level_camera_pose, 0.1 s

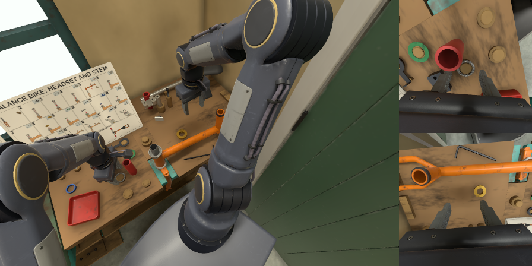R -21 552 480, 0 100 0, -81 1 -58, 59. L -312 690 266, 0 100 0, 8 0 -100, 55. Base. Camera 1513, 0 84 55, 100 0 0
R495638370500600500419501442059 L422673317500600500508500400055 B500500500

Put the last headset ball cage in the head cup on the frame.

L422676316
